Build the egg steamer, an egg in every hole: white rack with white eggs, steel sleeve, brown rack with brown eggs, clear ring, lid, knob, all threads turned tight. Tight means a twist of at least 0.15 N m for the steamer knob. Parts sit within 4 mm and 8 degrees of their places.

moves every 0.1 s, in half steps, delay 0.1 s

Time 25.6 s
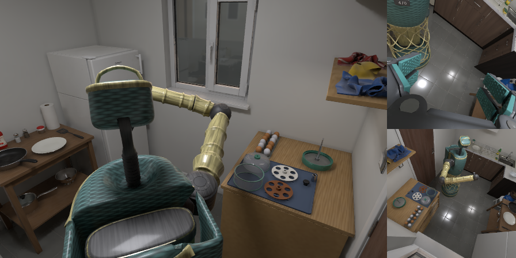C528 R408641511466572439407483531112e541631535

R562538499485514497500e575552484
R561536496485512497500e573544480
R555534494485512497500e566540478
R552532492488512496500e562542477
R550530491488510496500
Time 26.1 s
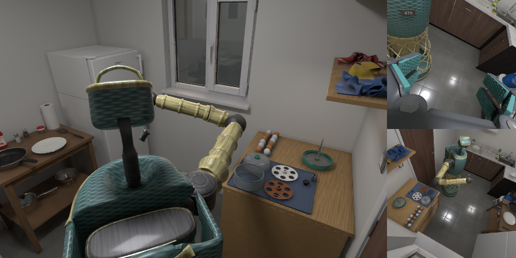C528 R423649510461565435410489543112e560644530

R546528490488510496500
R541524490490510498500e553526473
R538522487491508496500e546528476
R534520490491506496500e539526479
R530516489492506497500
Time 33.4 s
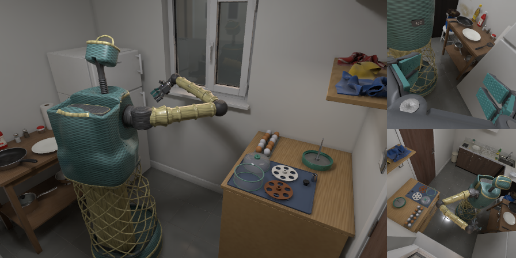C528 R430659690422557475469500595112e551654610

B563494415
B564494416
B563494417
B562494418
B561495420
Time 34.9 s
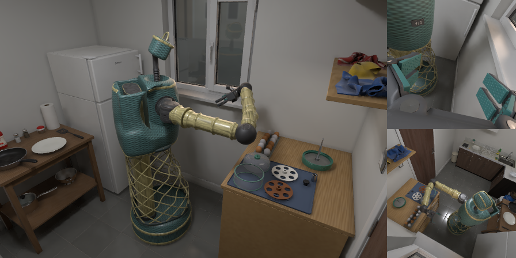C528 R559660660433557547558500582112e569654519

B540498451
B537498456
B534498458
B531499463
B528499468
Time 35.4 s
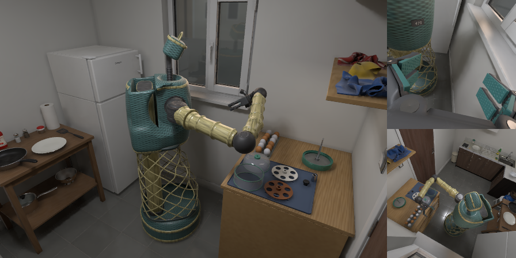C528 R578660642442557558571500570112e563654500

R499500504 B525499470
B522499474
B519500479
B515500483
R499498504 B512500486
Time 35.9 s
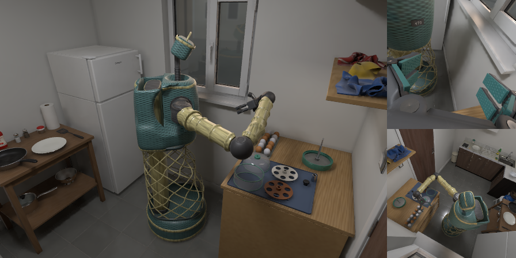C528 R589660629449557564578500562112e559654490

R498498503 B508500489
B505500492
hold
hold
R500500500500502500500 B500500500
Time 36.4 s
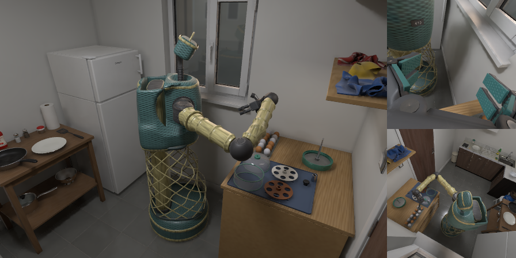C528 R591659626451557565580500560112e558654489

R506506492500508500500
R514514480500516500500
R526526462500532500500
R537538443500548500500
R549548427500560500500
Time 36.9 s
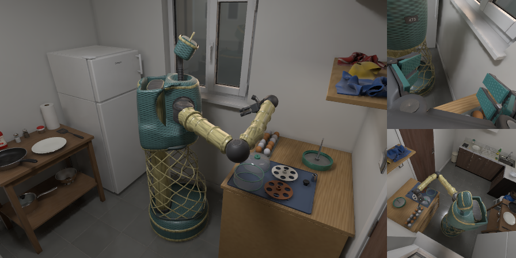C528 R596664620463557573589500545112e545654480

R557554418500568500500
R562560411498574499500
R560560410498576499500
R561558409500576497500
R560558410500574497460
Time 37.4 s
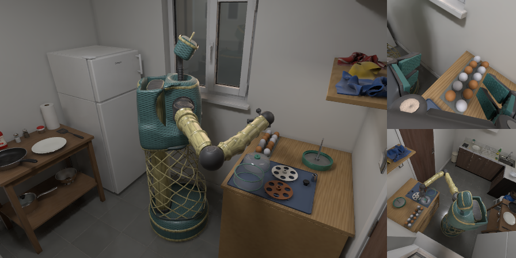C528 R611679597515557581598501482112e512654468

R556554417500568500460
R553550425500562500460
R549546429498560499465
R544544433498556499500
R542540436498552499500
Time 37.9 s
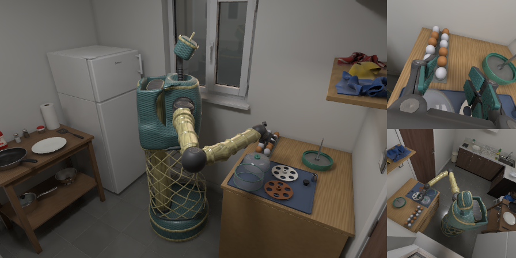C528 R625694575557557558571501430055e498653466

R542540436498552499500
R542542436498554499500
R545542436500554500500
R545542436500554500500
R542540436498554499500
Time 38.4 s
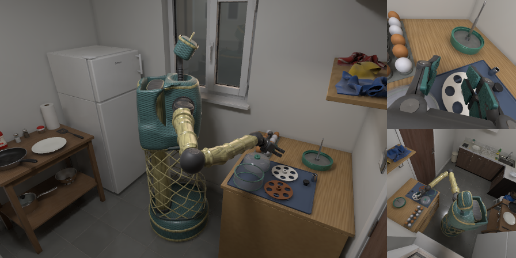C528 R636705557578558525530501405055e501655466

R533530450498544499500e534518507
R523520467498528499500
R511510484498516499500
hold
hold
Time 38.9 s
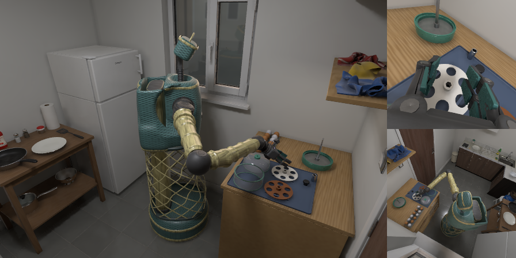C528 R642711547582557502502500400055e506658467

hold
R508506496499502502500
R515516493
R517532493500502500500
R513546495500504500500
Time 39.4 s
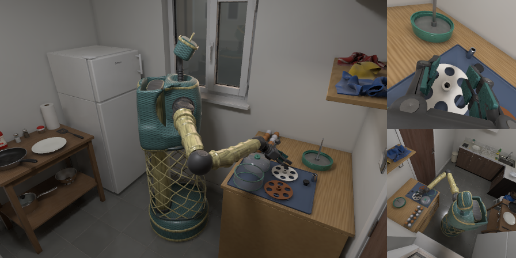C528 R644714546582558501501500400055e509659467

R507552497
R502550501
R499536502
R497522500
R500510500
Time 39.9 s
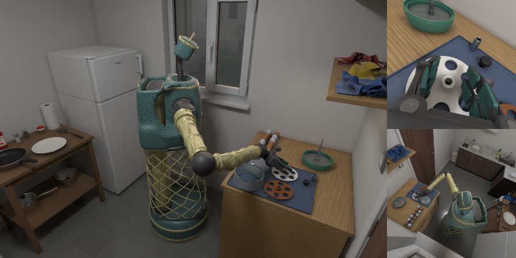C528 R646726545582557500500500400055e512661468

hold
hold
hold
R499498502500500500467
hold
hold
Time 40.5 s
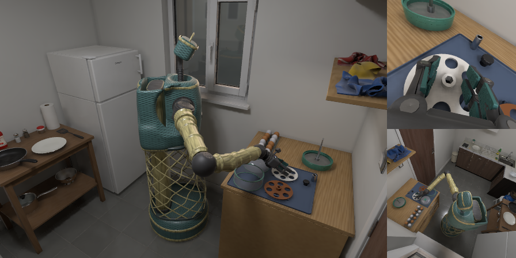C528 R646727545582558500500500400047e512661468

R499500502
hold
hold
R499500502500500500492
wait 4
R502486501
R505472506
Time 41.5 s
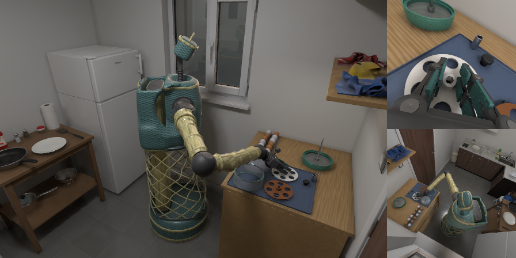C528 R646727545582558500500500400028e512661468

R520462531500504500500e530508509
R539458559500508500500e567520520
R558454582500510500500
R568448591498510499500
R567444596498512499500
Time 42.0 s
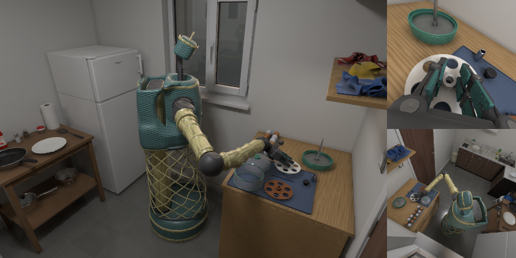C528 R657714560581558495493500400028e531665475

R565446596500512500500
R559452587500510500500e605510559
R552458573500508497500
R535472551500506497500
R522482532500504500500
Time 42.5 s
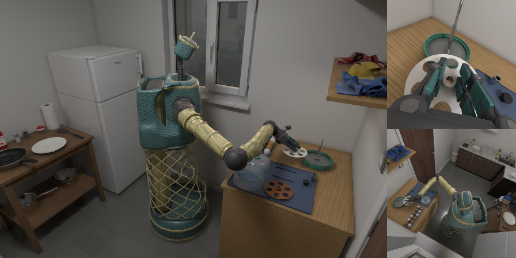C528 R672703580581557488485500401028e557666489

R509490516
hold
hold
hold
R499488502
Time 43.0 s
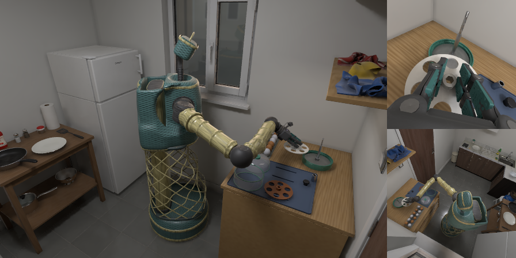C528 R673702582581558487484500401028e560666491

R502470501
R509444501
R520424499500502500500
R542410495e523470516
R562410495500504500500e531472522
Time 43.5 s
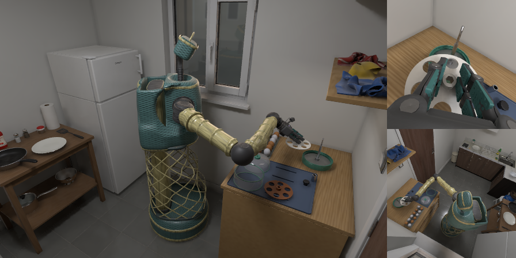C528 R678686582580558486483500401028e563660492

R573426493500504500500e537472528
R571446493500504500500e535478530
R551474494e524494522
R528498498
R511508498
